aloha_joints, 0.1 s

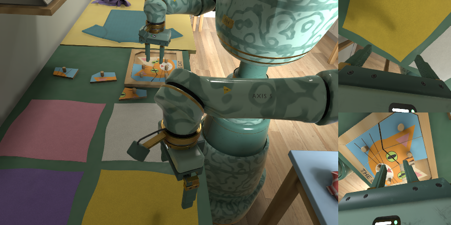R joints -5 13 -14 112 146 124 98, 299 -220 817, 0 -1 -100, 84 -55 1, 42. L joints 32 46 -42 87 84 -102 57, 438 351 864, -1 1 -100, 0 -100 -1, 110. Torso joints 431. Base. Camera 581 631 1307, -30 -70 -65, -94 35 5
[0.563, 0.801, -0.741, 1.516, 1.468, -1.780, 0.998, 1.00, -0.096, 0.221, -0.251, 1.953, 2.553, 2.166, 1.711, 0.38, 0.431, 0.000, 0.000, 0.000]

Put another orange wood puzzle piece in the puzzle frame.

[0.563, 0.802, -0.741, 1.516, 1.469, -1.780, 0.998, 1.00, -0.055, 0.216, -0.281, 1.924, 2.550, 2.174, 1.582, 0.41, 0.430, 0.000, 0.000, 0.000]
